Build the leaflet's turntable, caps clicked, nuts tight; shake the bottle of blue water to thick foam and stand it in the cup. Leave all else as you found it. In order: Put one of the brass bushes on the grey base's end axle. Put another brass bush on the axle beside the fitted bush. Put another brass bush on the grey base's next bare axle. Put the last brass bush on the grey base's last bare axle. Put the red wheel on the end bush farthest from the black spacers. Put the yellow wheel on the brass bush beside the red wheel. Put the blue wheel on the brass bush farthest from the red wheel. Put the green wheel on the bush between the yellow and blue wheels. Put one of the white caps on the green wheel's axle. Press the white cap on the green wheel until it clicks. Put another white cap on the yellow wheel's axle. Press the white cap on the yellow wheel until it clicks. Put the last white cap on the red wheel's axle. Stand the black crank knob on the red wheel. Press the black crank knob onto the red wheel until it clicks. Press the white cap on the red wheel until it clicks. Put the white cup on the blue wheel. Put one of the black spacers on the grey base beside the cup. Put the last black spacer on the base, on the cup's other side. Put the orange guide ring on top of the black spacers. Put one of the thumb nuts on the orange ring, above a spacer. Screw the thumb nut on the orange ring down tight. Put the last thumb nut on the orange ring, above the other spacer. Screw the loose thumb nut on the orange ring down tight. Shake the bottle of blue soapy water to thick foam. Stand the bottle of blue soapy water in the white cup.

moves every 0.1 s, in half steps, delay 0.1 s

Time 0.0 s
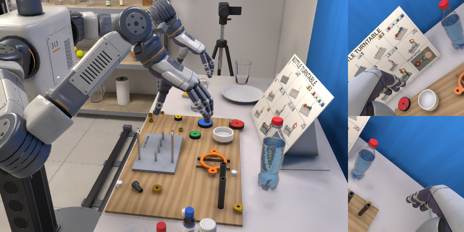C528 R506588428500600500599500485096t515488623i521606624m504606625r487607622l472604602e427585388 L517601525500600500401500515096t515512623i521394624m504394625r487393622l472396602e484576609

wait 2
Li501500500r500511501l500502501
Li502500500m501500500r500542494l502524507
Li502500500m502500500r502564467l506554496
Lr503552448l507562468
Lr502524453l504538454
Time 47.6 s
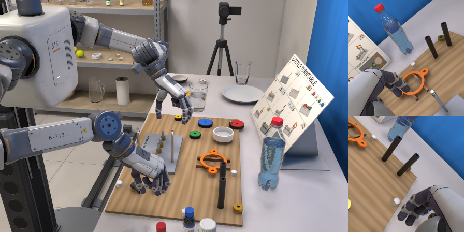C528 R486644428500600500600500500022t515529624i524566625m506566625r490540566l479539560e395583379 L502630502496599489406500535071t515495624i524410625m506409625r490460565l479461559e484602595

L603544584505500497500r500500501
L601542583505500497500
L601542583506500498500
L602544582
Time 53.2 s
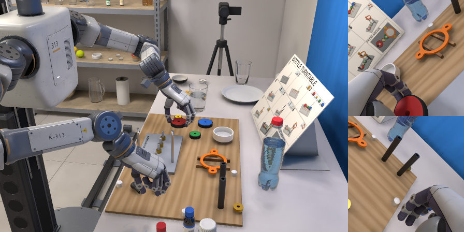C528 R486644428500600500600500500022t515529624i524566625m506566625r490540566l479539560e395583379 L504648528500600500406500535053t515487624i524419625m506419625r490458556l478458551e470606620

L439504477
L456510482
L469512488e502510486
L484510492
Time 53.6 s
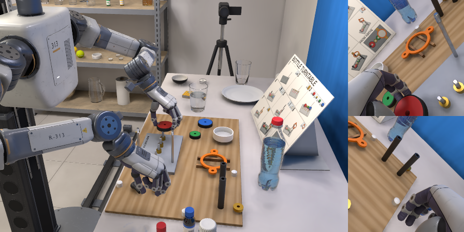C528 R486644428500600500600500500022t515529624i524566625m506566625r490540566l479539560e395583379 L493649523500600500406500535053t515487624i524419625m506419625r490458556l478458551e471610615

hold
L500500500
hold
hold
hold
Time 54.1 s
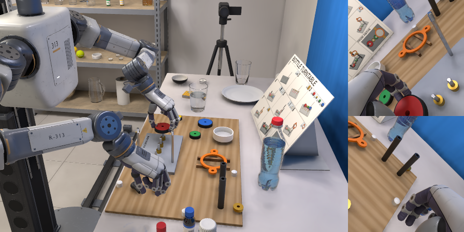C528 R486644428500600500600500500022t515529624i524566625m506566625r490540566l479539560e395583379 L491650522500600500406500535053t515487624i524419625m506419625r490458556l478458551e471611615

L502502499
L502506499
L500508500
L500510500
L500510500
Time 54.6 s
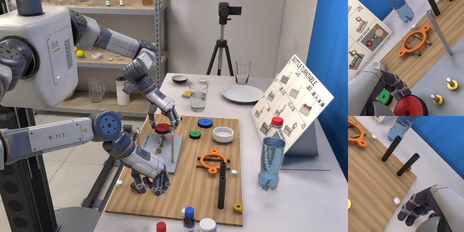C528 R486644428500600500600500500022t515529624i524566625m506566625r490540566l479539560e395583379 L491651522500600500406500535053t515487624i524419625m506419625r490458556l478458551e471611615

L500510500
L500510500
L500510500
L500510500
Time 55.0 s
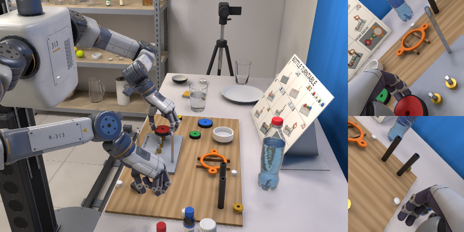C528 R486644428500600500600500500022t515529624i524566625m506566625r490540566l479539560e395583379 L491653522500600500406500535053t515487624i524419625m506419625r490458556l478458551e470612615

L500510500
L500512500
L500510500
L500510500
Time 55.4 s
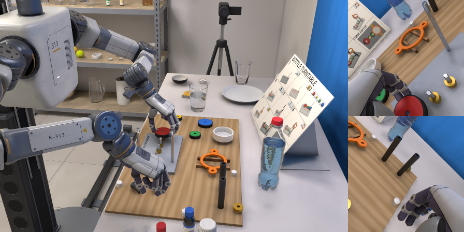C528 R486644428500600500600500500022t515529624i524566625m506566625r490540566l479539560e395583379 L491655522500600500406500535053t515487624i524419625m506419625r490458556l478458551e470613615

L500510500
L500510500
L500506500
L500504500
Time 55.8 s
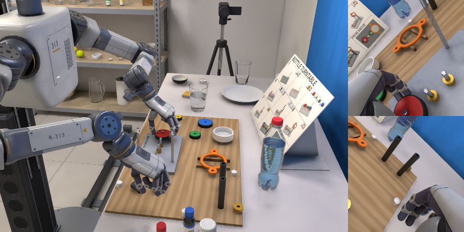C528 R486644428500600500600500500022t515529624i524566625m506566625r490540566l479539560e395583379 L491657522500600500406500535053t515487624i524419625m506419625r490458556l478458551e469614615

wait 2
L500500500t500492500i500504500m500504500
Lt500501500i500501500m500501500
L500498500t500502500i500498500m500498500
L501494502t500504500i500496500m500496500
L504480512t500505500i500494500m500494500r500501502l500501501
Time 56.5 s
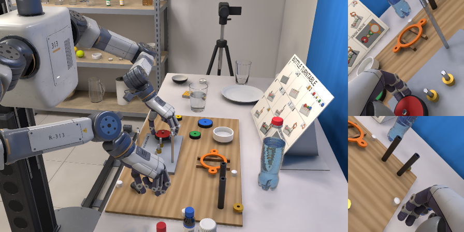C528 R486644428500600500600500500022t515529624i524566625m506566625r490540566l479539560e395583379 L491657522500600500406500535057t515490624i524418625m506417625r490458556l478458551e469614615

L510466527r500503503l501502505
L521472561m500498500r500502506l500501504e480462561
L530490591r500501504l501502504e459450591
L537506614r500500503l500501504e438446603
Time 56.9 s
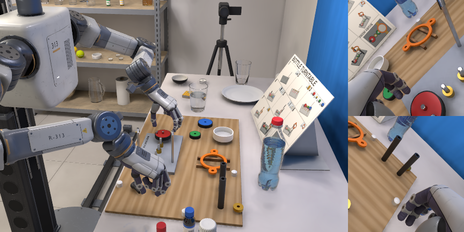C528 R486644428500600500600500500022t515529624i524566625m506566625r490540566l479539560e395583379 L494652531500600500406500535066t515494624i524413625m506412625r490460560l478460555e468610621

L537512618r500500502l501501504e427446598
L536514609r500500502l500500503e430450581
L531514596r500500502e439454563
L527514579r500500502l500500501
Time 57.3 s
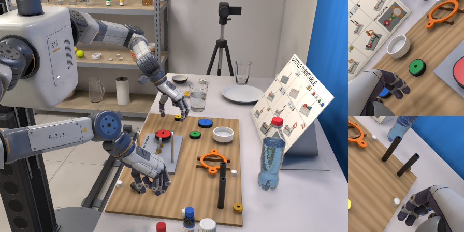C528 R486644428500600500600500500022t515529624i524566625m506566625r490540566l479539560e395583379 L502655553500600500406500535066t515494624i524413625m506412625r490460563l479461559e454599640

L523514567r500500502
L515516548r500500502
L510518532
L506512515
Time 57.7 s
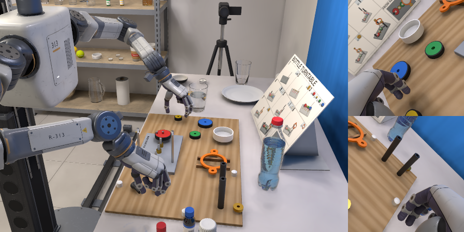C528 R486644428500600500600500500022t515529624i524566625m506566625r490540566l479539560e395583379 L506658566500600500406500535066t515494624i524413625m506412625r490460566l479461560e446593647

hold
L500500500
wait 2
Lt500488500i500512500m500512500
hold
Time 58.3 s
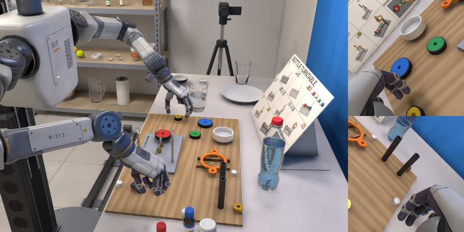C528 R486644428500600500600500500022t515529624i524566625m506566625r490540566l479539560e395583379 L506659567500600500406500535066t515494624i524413625m506413625r490460566l479461560e445593648

Lt500499500i500502500m500503500
Lt500495500i499502500m500502500r500500499l500500499
Lt500497500i500502500m500502500r500499500l501500500
Lt500496500
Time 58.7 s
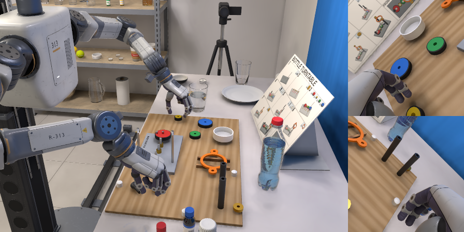C528 R486644428500600500600500500022t515529624i524566625m506566625r490540566l479539560e395583379 L506659567500600500406500535049t515485625i524421625m506421625r490460566l478461559e445593648

Li500501500r500500501
Lt500493499i499504500m500504499r500500499l500500499
Lt500497500i500502500m500502500r499500500l499500500
Lt500500499i500501500m500499500
L500502500t500503500i500498500m500498500r500500501l500500501
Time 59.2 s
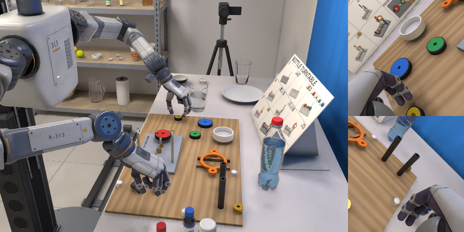C528 R486644428500600500600500500022t515529624i524566625m506566625r490540566l479539560e395583379 L506659567500600500406500535037t515479624i523426625m506426625r490460565l479461559e445593648

L500506500
L500510500i500499500
L500512500
L498512501
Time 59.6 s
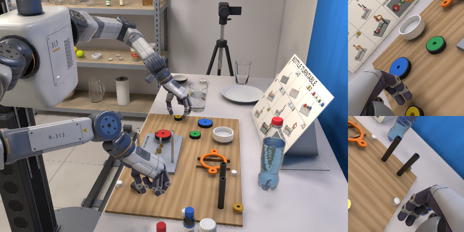C528 R486644428500600500600500500022t515529624i524566625m506566625r490540566l479539560e395583379 L506660567500600500406500535042t515482624i523424625m506425625r490460566l479461560e445593648

L498512501
L501512502
L501510502
L500508500
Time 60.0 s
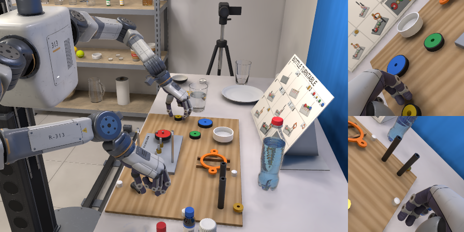C528 R486644428500600500600500500022t515529624i524566625m506566625r490540566l479539560e395583379 L506662567500600500406500535042t515482624i524424625m506425625r490460566l479461560e445594648

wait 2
L500500500
hold
Lt500495500i500505500m500504500
hold
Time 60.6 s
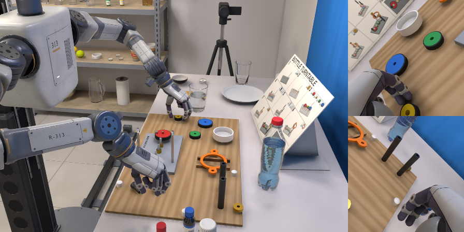C528 R486644428500600500600500500022t515529624i524566625m506566625r490540566l479539560e395583379 L506663567500600500406500535042t515482624i524425625m506425625r490460566l479461560e445595647

Li500505500m500504500
Lt500496500i500505500m500504500
Li500505500m500504500
Lt500497500i500505500m500504500
